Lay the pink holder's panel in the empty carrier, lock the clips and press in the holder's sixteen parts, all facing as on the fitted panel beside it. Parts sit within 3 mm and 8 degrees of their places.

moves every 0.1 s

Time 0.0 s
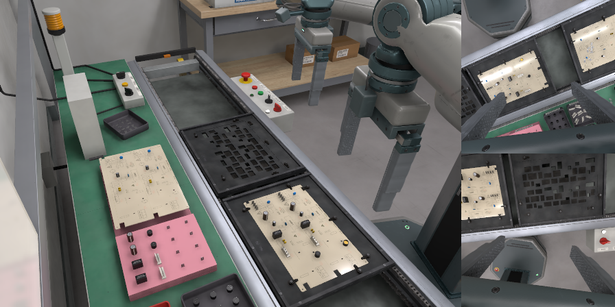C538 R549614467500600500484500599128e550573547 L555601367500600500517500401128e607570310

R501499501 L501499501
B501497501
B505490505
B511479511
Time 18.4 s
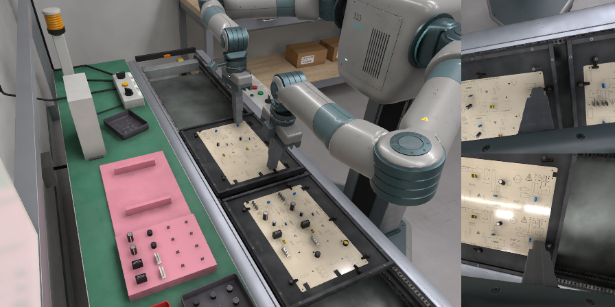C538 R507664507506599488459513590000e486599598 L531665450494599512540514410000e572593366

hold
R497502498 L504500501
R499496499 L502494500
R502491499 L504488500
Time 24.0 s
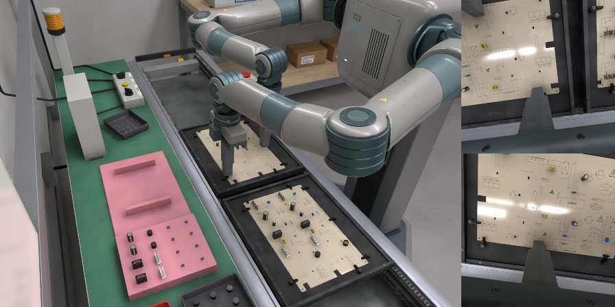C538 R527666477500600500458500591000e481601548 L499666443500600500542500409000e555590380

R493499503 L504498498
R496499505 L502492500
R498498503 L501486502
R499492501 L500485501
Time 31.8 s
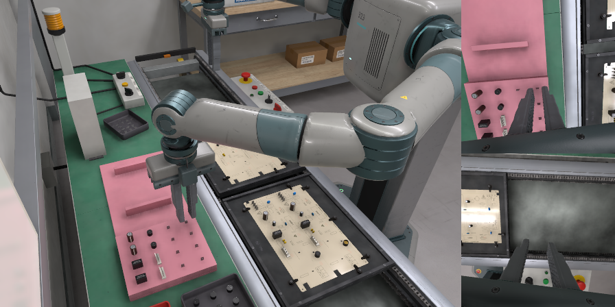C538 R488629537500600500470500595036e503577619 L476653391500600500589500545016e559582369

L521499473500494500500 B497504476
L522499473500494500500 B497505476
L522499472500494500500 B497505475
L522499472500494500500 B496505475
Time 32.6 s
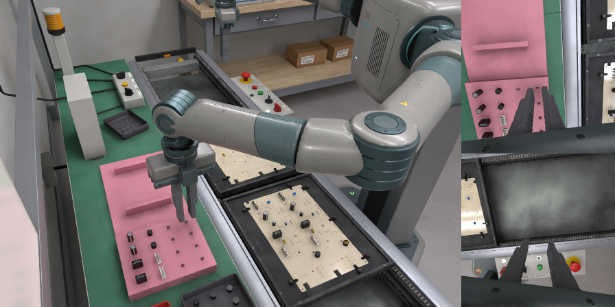C538 R496629554500600500483500599036e524577633 L476652391500600500589500546016e557582363

L522500472500494500500 B497504475
Re499502499 L522499473500494500500e520497485 B496505476
Re499496498 L521498473500494500500 B496505476
L521498474500494500500 B497504477
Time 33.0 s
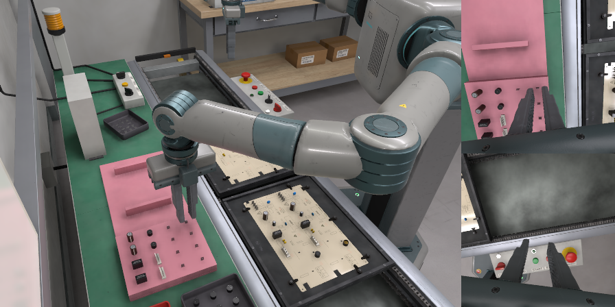C538 R502629562500600500491500600036e534577638 L476653391499600500589500546016e557582361

L520499475500495499500 B497504478
L518500477500495499500 B497504479
L518500478500495499500 B497504480
L517499479500495500500 B498503482
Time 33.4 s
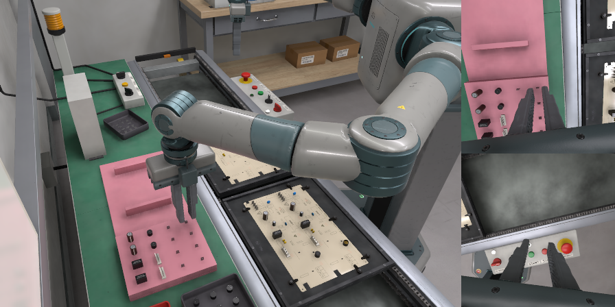C538 R506629568500600500497500600036e544576643 L476653391500600500589500545016e556582359

L516499481500496500500 B498503484
L514499483500496500500 B498503485
L513499485500497500500 B498503486
L511498486500497500500 B498502488
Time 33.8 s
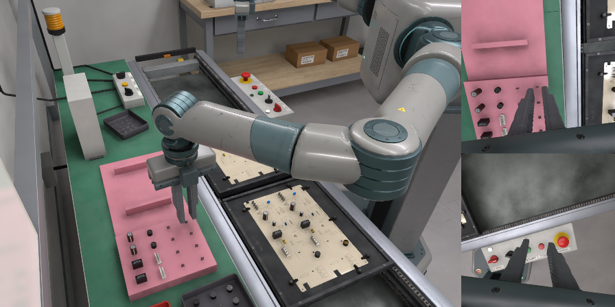C538 R510629572500600500501500600036e551576646 L477653391500600500589500546016e556582357

L510498488500497500500 B499502490
L508498491 B499502492
L506499493500498500500 B499501493
L505499494 B499501496
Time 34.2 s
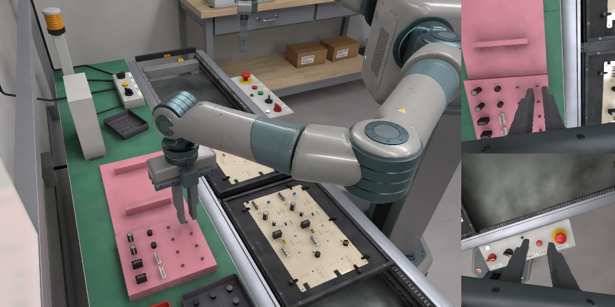C538 R512629575500600500504500600036e555576647 L477653390500600501589500546016e556582356

B500501498
hold
hold
hold
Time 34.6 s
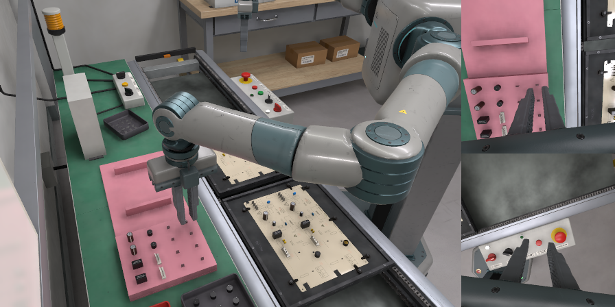C538 R513629575500600500504500600036e556576647 L477652390500600501589500546016e556582356

hold
L500508502
L499517504
L499520504
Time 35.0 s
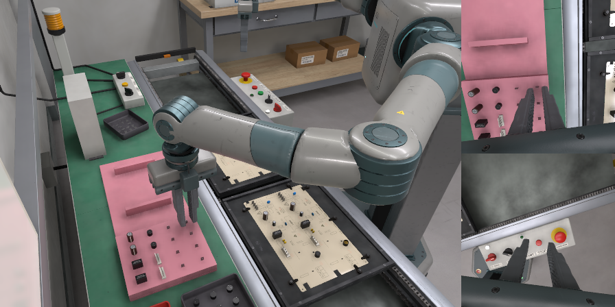C538 R513629575500600500504500600036e556576647 L477656390500600501589500546016e555583356

L499514503
hold
L501501500
hold
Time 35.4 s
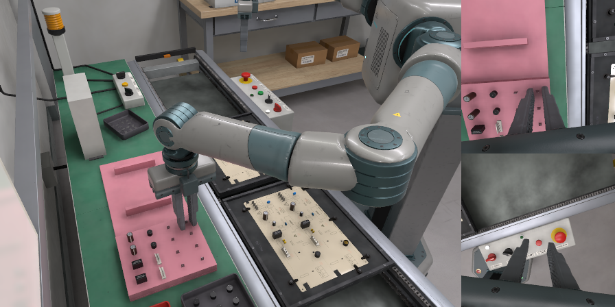C538 R513629575500600500504500600036e556576647 L476658391500600500589500546016e555584357

L501499500500500500484
hold
hold
hold
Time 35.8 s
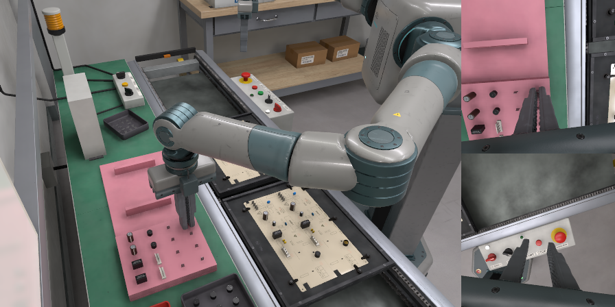C538 R513629575500600500504500600036e556576647 L477658391500600501589500546005e555584357

hold
hold
L501497500
L501494500
L501490500
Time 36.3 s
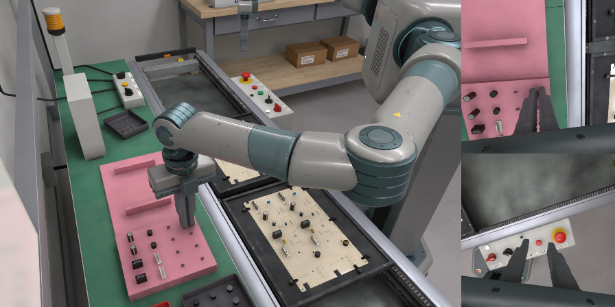C538 R513629575500600500504500600036e556576647 L477658391500600501589500546005e555584357

L502486502
L503481511
L505480524
L508485542
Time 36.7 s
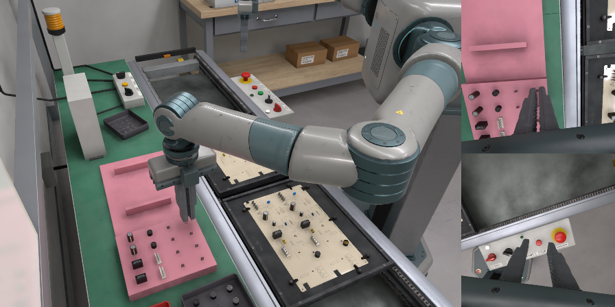C538 R513629575500600500504500600036e556576647 L477653393500600501589500546005e555582357

L511493555
L513500564500499500500
L513503567e474499520
L513504568
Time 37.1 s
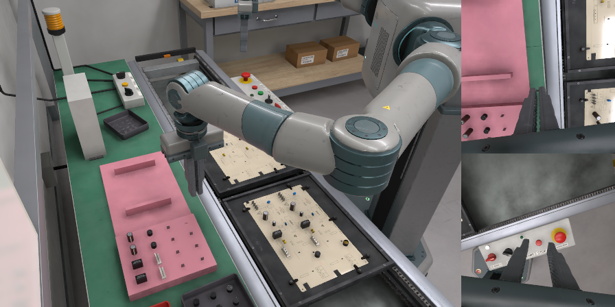C538 R513629575500600500504500600036e556576647 L480652410500600500588500547005e549582361

L513503568
L514503568
L514503568
L514503568500499500500
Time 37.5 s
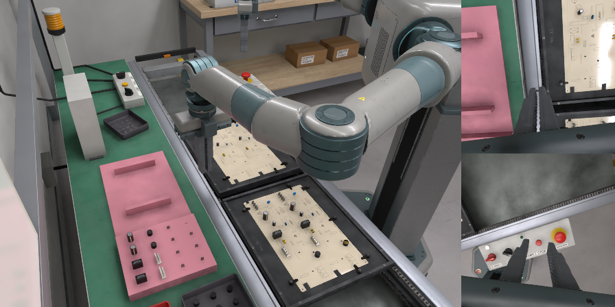C538 R513629575500600500504500600036e556576647 L485653435500600500588500547005e539583370

L513503568
L513503568e467503541
L513504568e468501543
L513504567501499500500
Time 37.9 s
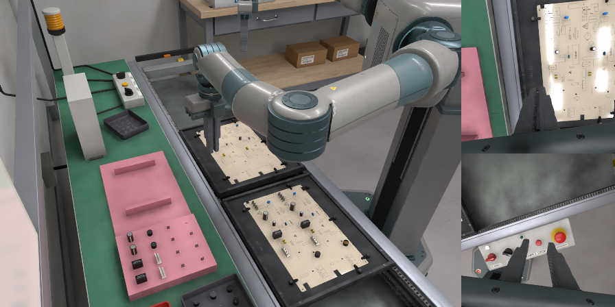C538 R513629575500600500504500600036e556576647 L489655458500600499588501548005e528583383

L513504567
L514503567
L514503568
L514503567
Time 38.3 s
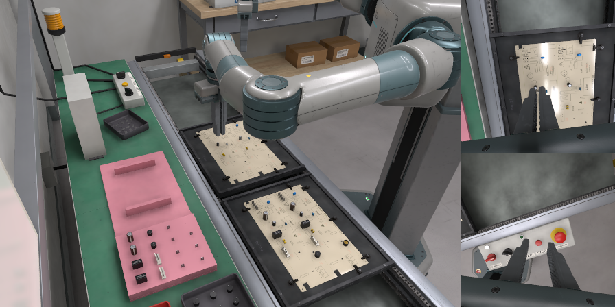C538 R513629575500600500504500600036e556576647 L493656481500600500587500549005e519585400

L513505565
L510512552
L507519537
L504517519501499500500
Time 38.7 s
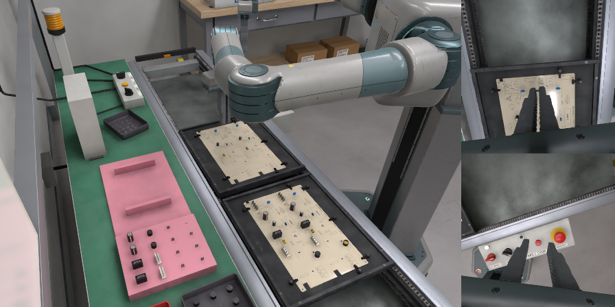C538 R513629576500600500504500600036e556576647 L497660500500600499587500549005e513588416

hold
L501502501
hold
hold
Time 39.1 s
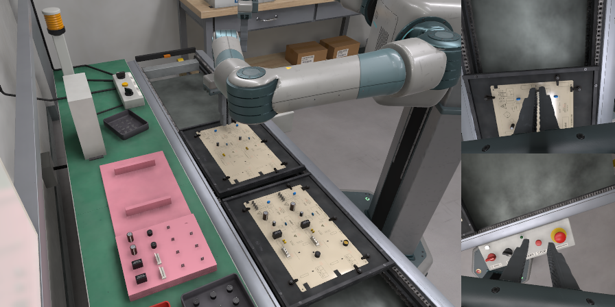C538 R513629575500600500504500600036e556576647 L497662502500600500587500549005e513590418

hold
L502500498
L502502497
L502504497
L502506498
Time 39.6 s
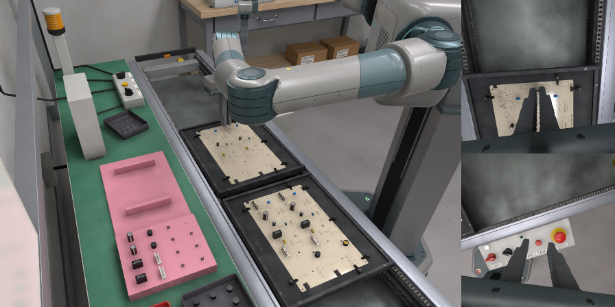C538 R513629576500600500504500600036e556576647 L497663501500600500587500549005e513590418

L501506499
L501506499
L501505499
L501504499
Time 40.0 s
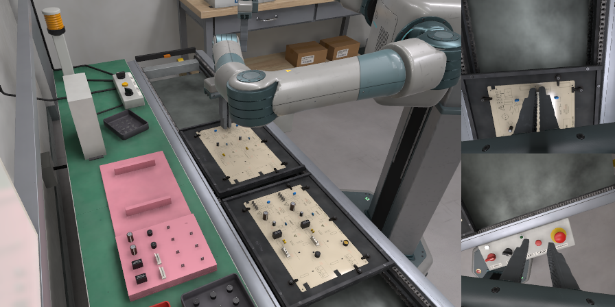C538 R513629576500600500504500600036e556576647 L498665501500600500587500549005e513591418

L501503499
L501503499e499498503
Le500499501
L501502499
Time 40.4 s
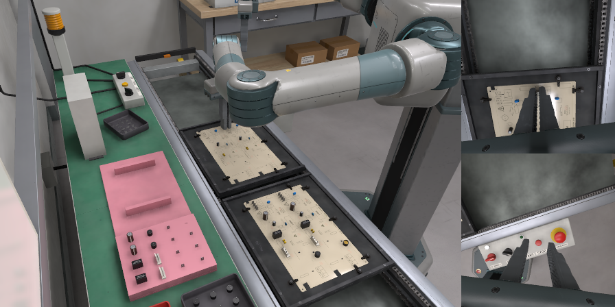C538 R513629576500600500504500600036e556576647 L498666501500600501587500549005e513591418

hold
hold
hold
L501501499
L501500499500500500514
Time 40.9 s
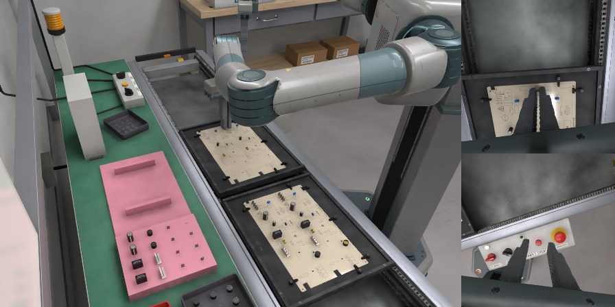C538 R513629576500600500504500600036e556576647 L498666501500600501587500549005e513591418

L501500499500500500504
hold
hold
hold
hold
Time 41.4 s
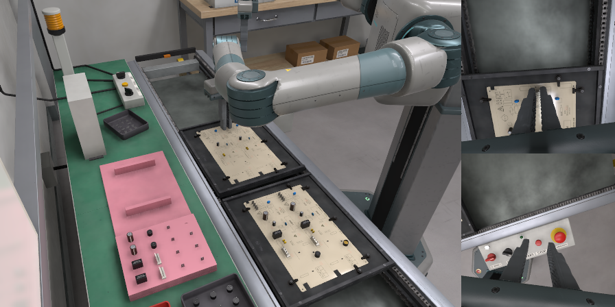C538 R513629576500600500504500600036e556575647 L498666501500600500587500549009e513591418

hold
L501493499
L500485498
L499475490
L498471479500500500507
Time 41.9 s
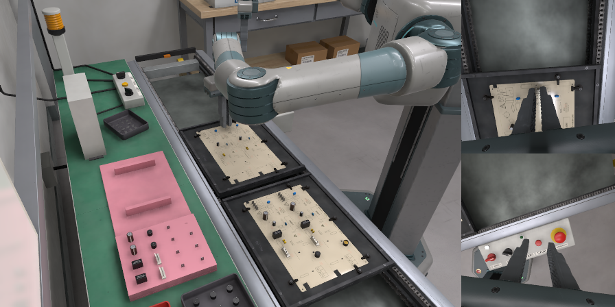C538 R513629576500600500504500600036e556575647 L497663501500600500587500549009e513589417

L496475459
L493484443500501500500
L492491432
L491494429
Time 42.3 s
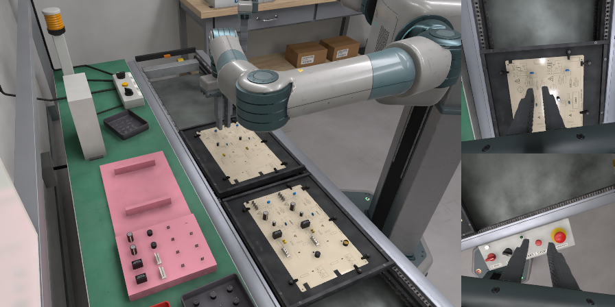C538 R513629576500600500504500600036e556575647 L495656488500600501587500549016e518585402

L491494428
L491494428
Re499501499 L491494428499501500500e532494451
L491495428e533493454
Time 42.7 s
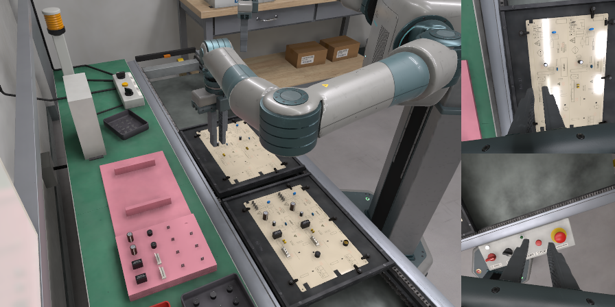C538 R513629575500600500504500600036e556575647 L492655461500600501588500548016e528584383

L491495428
L491494428
L491494428
L491494428
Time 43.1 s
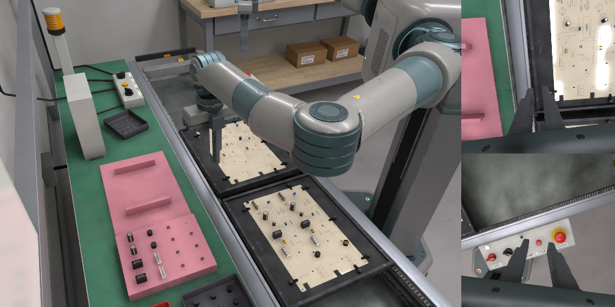C538 R513629575500600500504500600036e556576647 L488653437500600501588500548016e540582369

L491495428500501500500
L491495429
L491494429e527497478
L491494429e525496481
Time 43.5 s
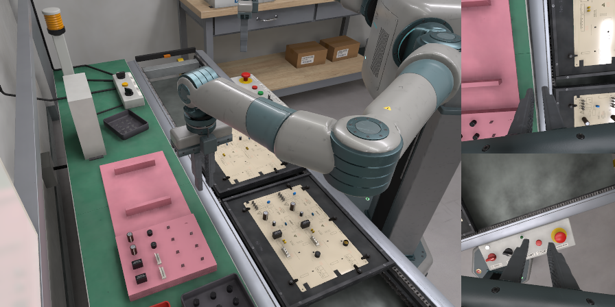C538 R513629575500600500504500600036e556576647 L485652413500600501588499547016e551582359

L491494429e522496485
L492495431e519498487
L493501440
L495506453499501501500
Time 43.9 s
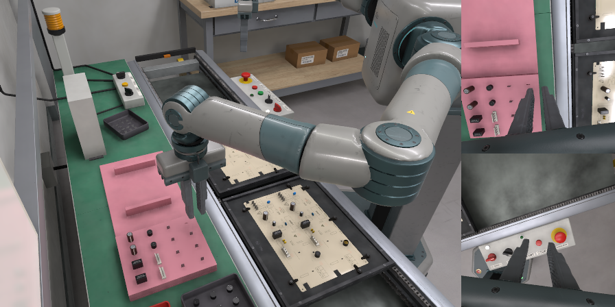C538 R513629575500600500504500600036e556575647 L481650390500600501588499547016e559581354

L497507472
L499504487
L500500497499500500500
hold
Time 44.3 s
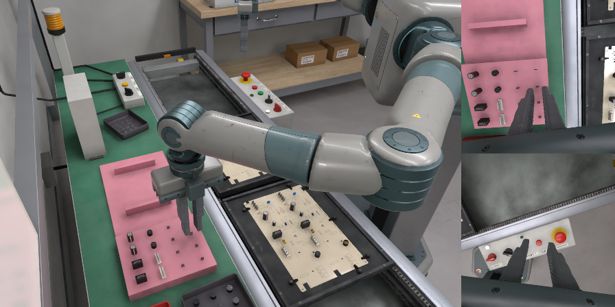C538 R513629575500600500504500600036e556575647 L480652382500600501589500546016e561582353

hold
hold
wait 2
L501498502
hold
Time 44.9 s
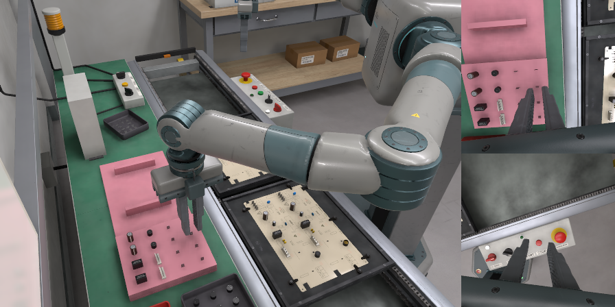C538 R513629575500600500504500600036e556575647 L480652383500600500589500546016e560582353

hold
hold
hold
L501509501
L501518500
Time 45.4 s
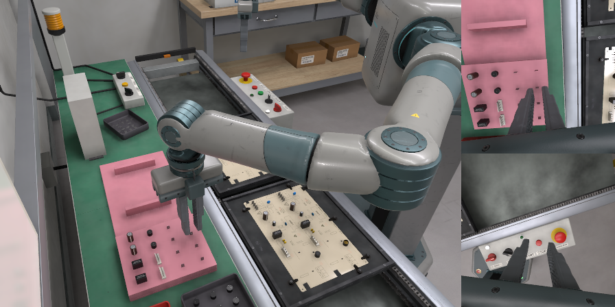C538 R513629575500600500504500600036e556575647 L480653383500600500589500546016e560582353

L501520500
L500514500
hold
hold
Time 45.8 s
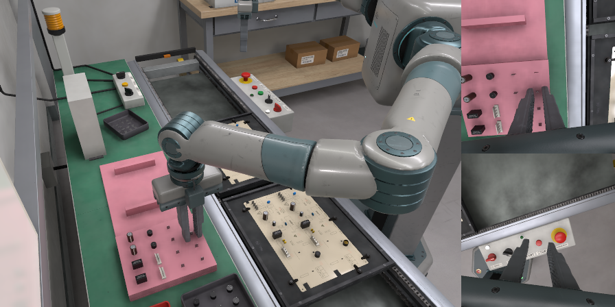C538 R513629575500600500504500600036e556575647 L480658383500600500589500546016e560584353

hold
L502499500500500500484
hold
hold
hold
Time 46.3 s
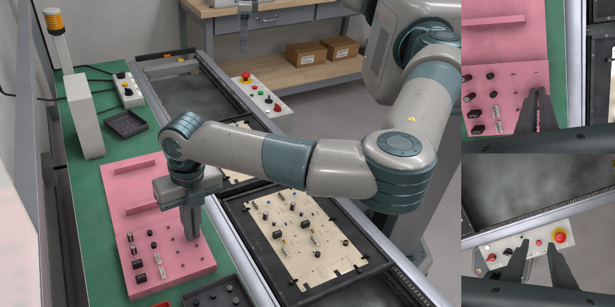C538 R513629575500600500504500600036e556575647 L480658383500600500589500546005e560584353

L501499501
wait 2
L501497501
L501494501
L501490501
L502485502
L503481512
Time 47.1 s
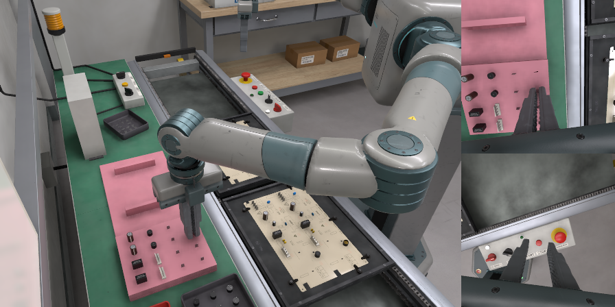C538 R513629575500600500504500600036e556575647 L480656383500600500589500546005e560584353

L505480525
L507486544
L510494558e482497511
L511500568500499500500e477498515
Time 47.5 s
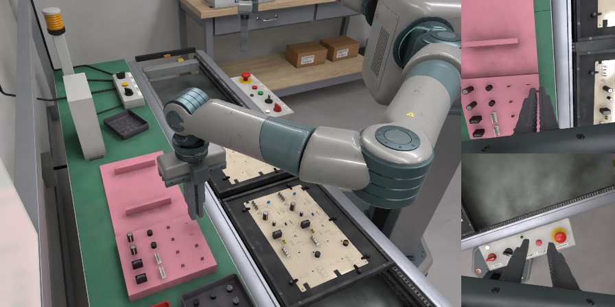C538 R513629575500600500504500600036e556575647 L482652394500600500589500546005e558582355

L511502571
L511503572
L512503571
L512504572
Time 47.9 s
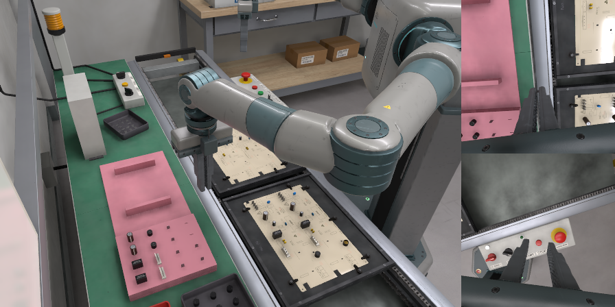C538 R513629575500600500504500600036e556575647 L485653415500600500588500547005e549582361

L512503572501499500500e466502530
L512503572e464502535
L512503571e464500537
L512503571
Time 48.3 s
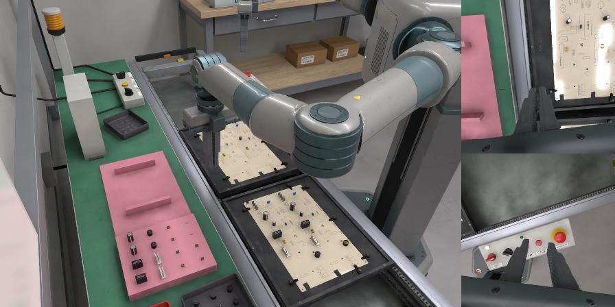C538 R513629575500600500504500600036e556575647 L489654442500600500588500548005e537583372

L512504571
L512503571
L512503571500499500500
L512504571
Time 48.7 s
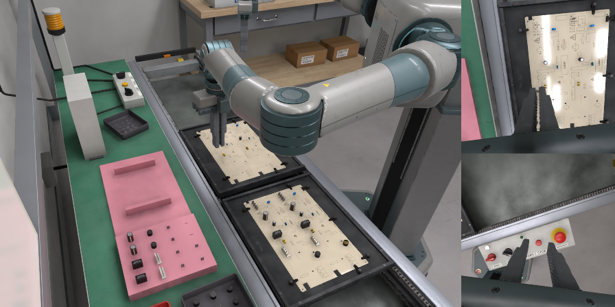C538 R513629575500600500504500600036e556576647 L493656466500600500588500548005e526584387

L512504571
L512504571
L511505568e476505559
L509512555e483509548
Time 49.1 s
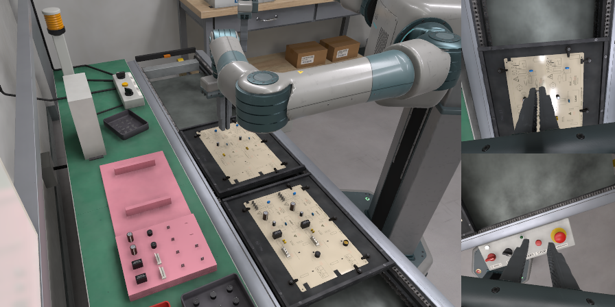C538 R513629575500600500504500600036e556576647 L496657487500600499587500549005e516586407

Re498502499 L507519539e489512535
L505518521501499500500e495513519
Le498508508
hold
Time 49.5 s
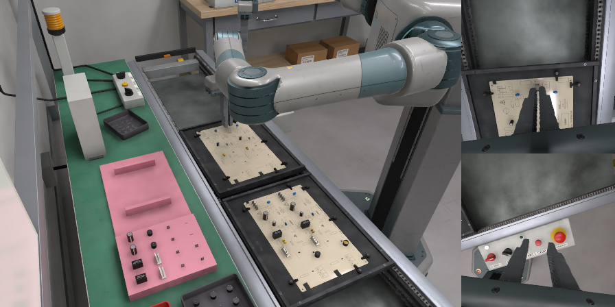C538 R513629576500600500504500600036e556576647 L498663500500600500587500549005e513589417

hold
hold
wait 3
L500499498
L500499497
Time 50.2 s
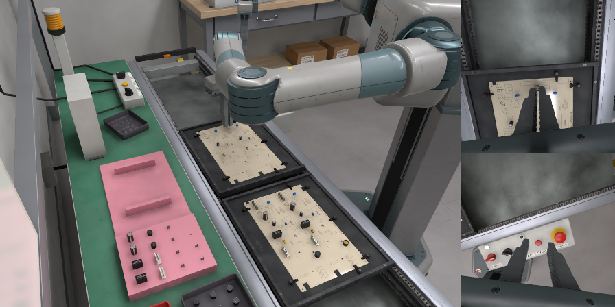C538 R513629576500600500504500600036e556576647 L498663500500600500587500549005e513589416

hold
hold
hold
L501503499
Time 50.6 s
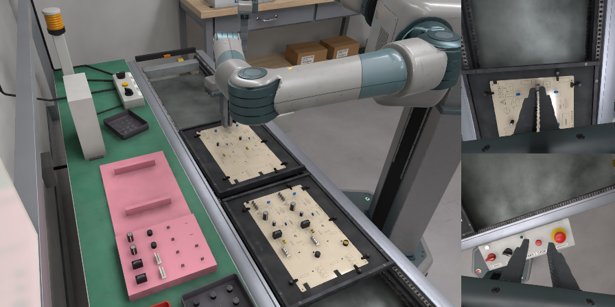C538 R513629576500600500504500600036e556576647 L498663499500600500587500549005e513589416

L502506499
L502508499500501500500
L501506499
L501505500
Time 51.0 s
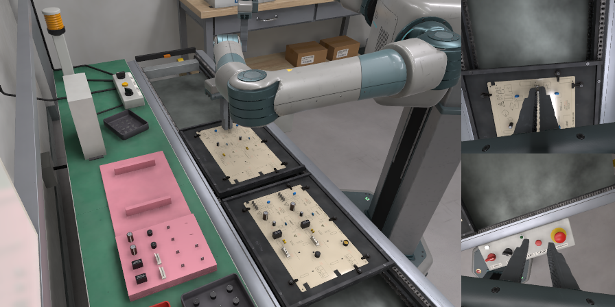C538 R513629576500600500504500600036e556576647 L498665499500600500587500549005e513590416

L501504500
L501504499
L501503499
hold
hold
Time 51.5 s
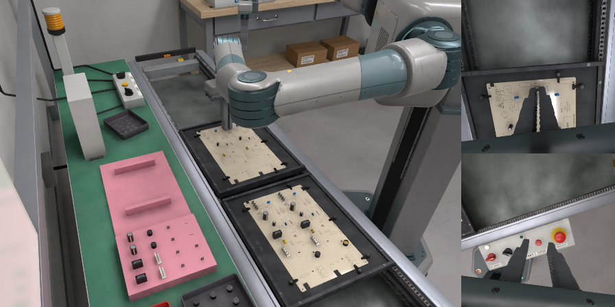C538 R513629576500600500504500600036e556576647 L498666500500600500587500549005e513591416

hold
L501501499500500500514
L501500499500500500504
hold
L501499499
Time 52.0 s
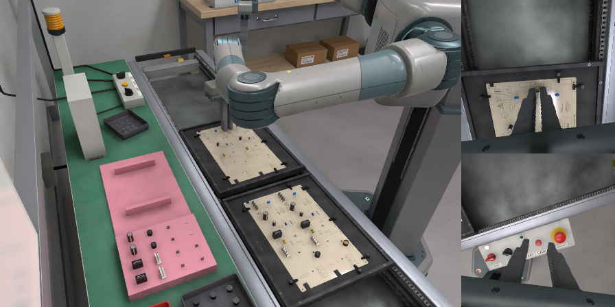C538 R513629576500600500504500600036e556576647 L498667499500600500587500549009e513591416

hold
hold
L501499499
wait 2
L501492499
L501485498
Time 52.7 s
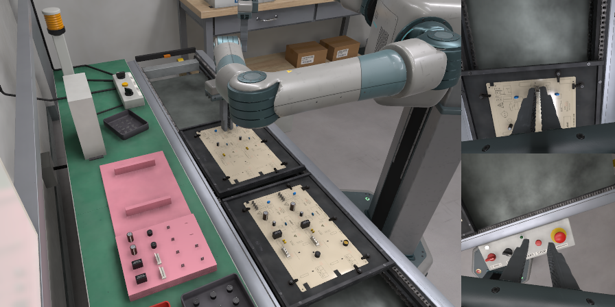C538 R513629576500600500504500600036e556576647 L498665499500600500587500549009e513591416

L500475491
L499471480500500500507
L497475462
L495484446
